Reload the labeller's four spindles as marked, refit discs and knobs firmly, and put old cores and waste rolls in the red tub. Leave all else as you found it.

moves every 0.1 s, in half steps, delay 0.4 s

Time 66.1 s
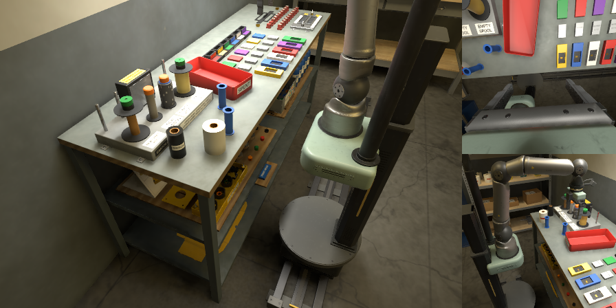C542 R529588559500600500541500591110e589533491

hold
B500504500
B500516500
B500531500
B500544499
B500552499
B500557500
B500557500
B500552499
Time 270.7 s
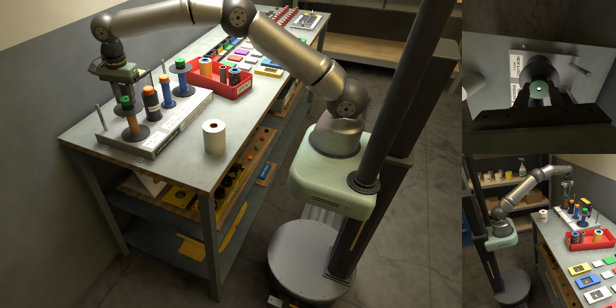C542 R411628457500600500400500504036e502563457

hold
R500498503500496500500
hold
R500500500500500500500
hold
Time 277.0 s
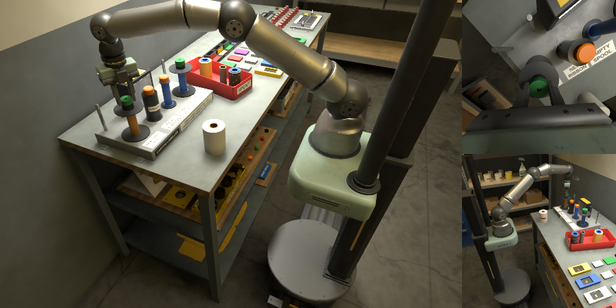C542 R411628457500600500570500571036e501562446

R503500503500398500500
R503500503499396499500
R503500503499396499500
R503500503499398499500
R503500503499398499500
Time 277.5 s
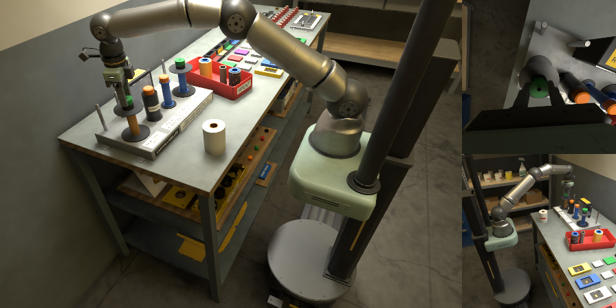C542 R411628457500600500479500598036e501562450

R503500503500398500500
R503500503500398500500
R502500504499398499500
R502500504500398500500
R502500504500398500500
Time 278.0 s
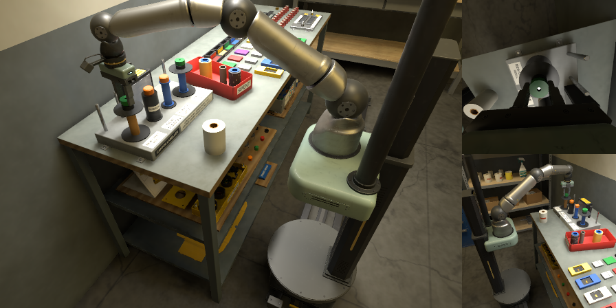C542 R411628457499600500404499528036e502562455

R502500504501398499500
R500500503500424500500
R500500503500466500500
hold
hold
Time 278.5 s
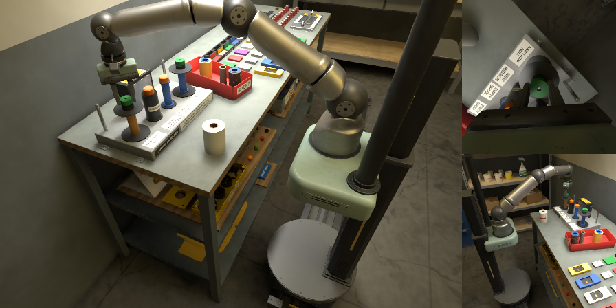C542 R411628457500600500417500444036e502564459

R500500503500500500513
hold
hold
R500500500501502499500
R500500500501512499500
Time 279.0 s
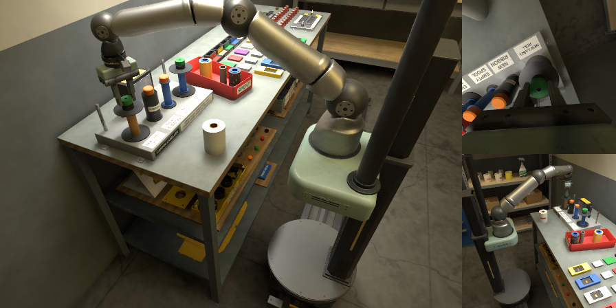C542 R411627457500600500427499431049e502564460

R500502500500548500500
R500500500500584500500
R500500500500600500500
R499500499500602500500
R500498500500604500500
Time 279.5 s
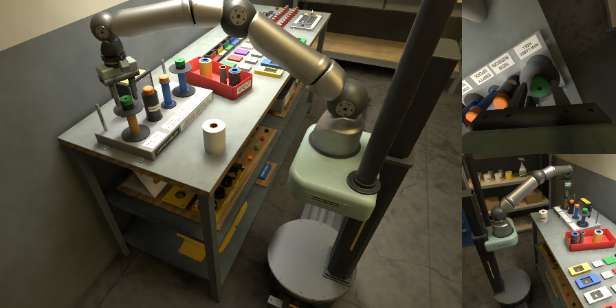C542 R411628457500600500417500444049e502564459

R500498500500604500500
R501500499500602500500
R500502500500602500500
R500500500500602500500
R500500500500602500500
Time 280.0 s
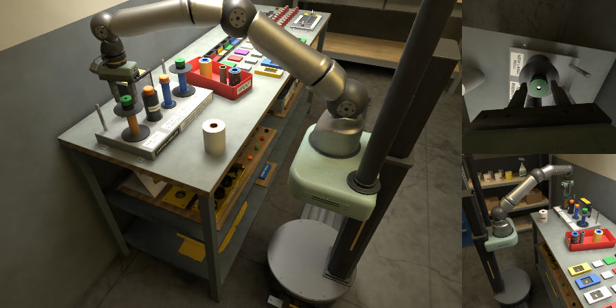C542 R411627457500600500407500537049e502563455

R500500500500602500500
R500500500500602500500
R500500500500604500500
R500500500499604499500
R500500500499602499500
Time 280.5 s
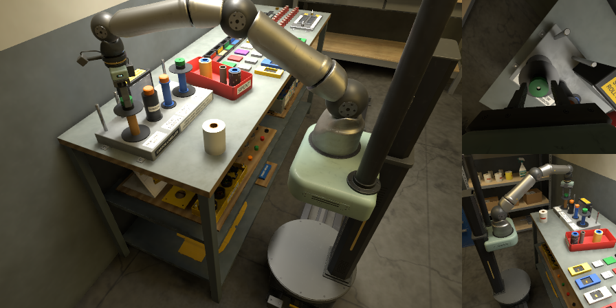C542 R411628457500600500479500598049e501562450

R500500500500602500500
R500500500500602500500
R500500500500602500500
R500500500500602500500
R500500500500602500500
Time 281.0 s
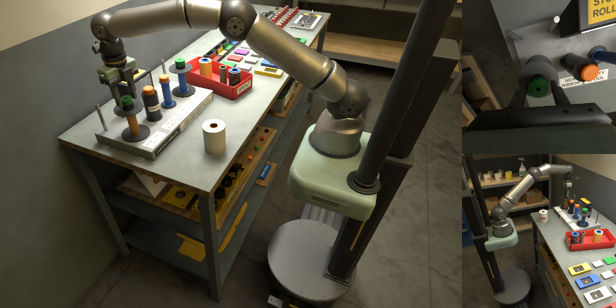C542 R411628457500600500570500572049e501562446

R500500500500602500500
R500500500500604500500
R500500500500604500500
R500500500500602500500
R500500500500602500500
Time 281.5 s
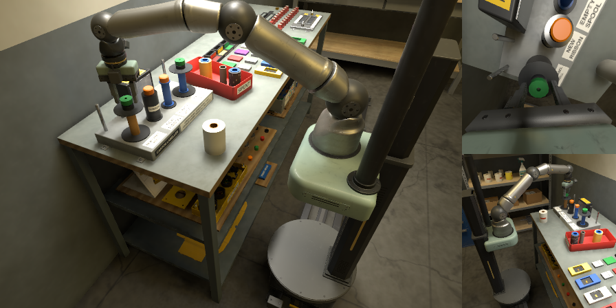C542 R411627457500600500598500482049e500562442

R500500500500602500500
R500502500500602500500
R500500500500592500500
R500500500500556500500
R500500500
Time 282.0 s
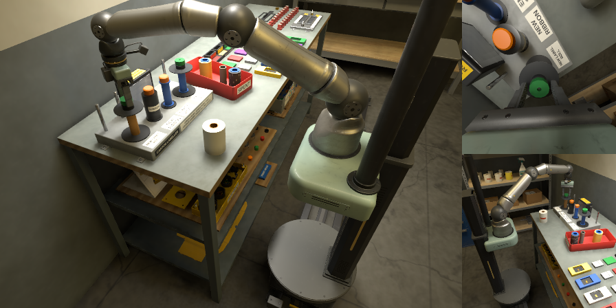C542 R411627457500600500539500408049e500563438

hold
R500500500500498500477
R500500500
hold
hold
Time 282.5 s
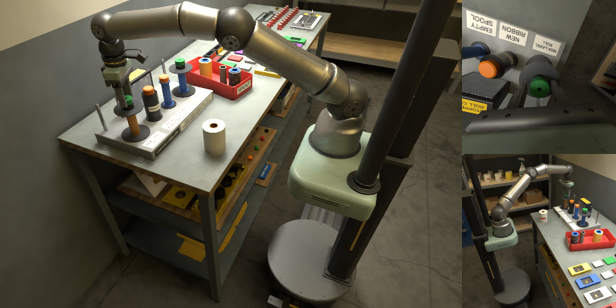C542 R411628457500600500496500400048e499564436

R500500503500490500500
R500500503500454500500
R500500503500416500500
R501498501500400500500
R501498501500398500500
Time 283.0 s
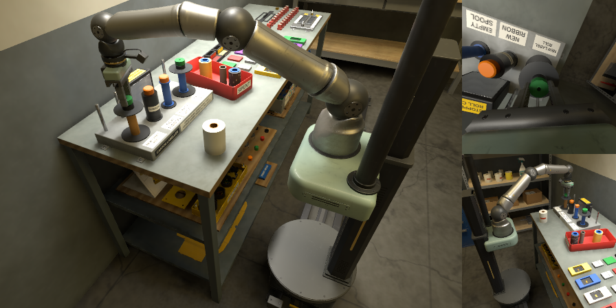C542 R411628457500600500500500400036e499564436

R501498501500398500500
R501498501500396500500
R501498501500396500500
R501498501500398500500
R501498501500398500500
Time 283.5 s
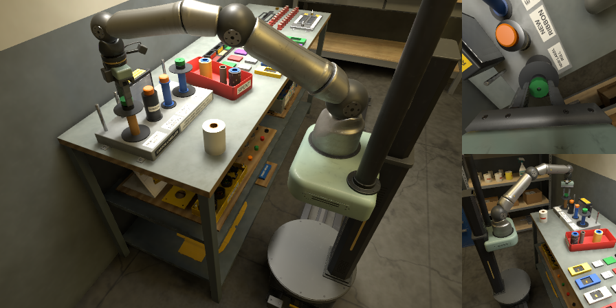C542 R411627457500600500577500436036e500562440

R501498501500396500500
R501498501500396500500
R501498501500396500500
R501496501500398500500
R501496501500398500500
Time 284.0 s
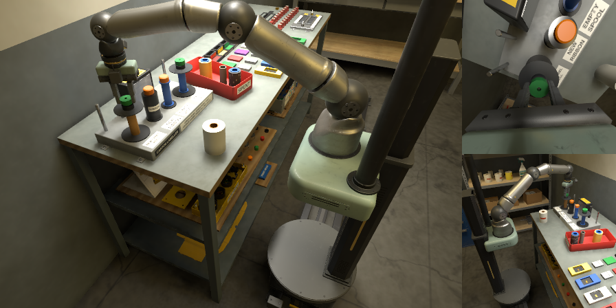C542 R411627457500600500596500528036e500562444

R501496501500398500500
R501496501500398500500
R501496501499396501500
R501496501499396501500
R501496501500398500500
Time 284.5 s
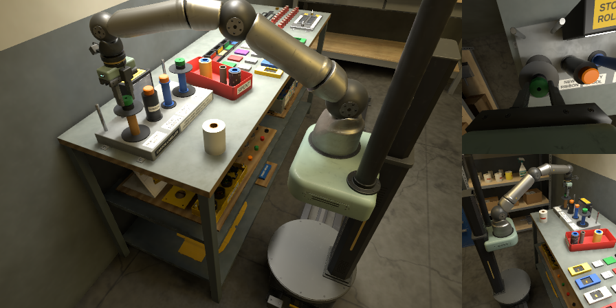C542 R411627457500600500531500595036e501562448

R501496501500398500500
R501496501499398501500
R501494501500398500500
R501494501500398500500
R501494501500398500500
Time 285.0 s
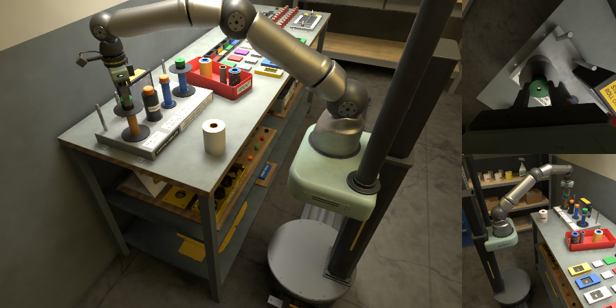C542 R411627457500600500438500579036e501562452

R501494501500398500500
R500494503500406500500
R501496501500444500500
hold
hold
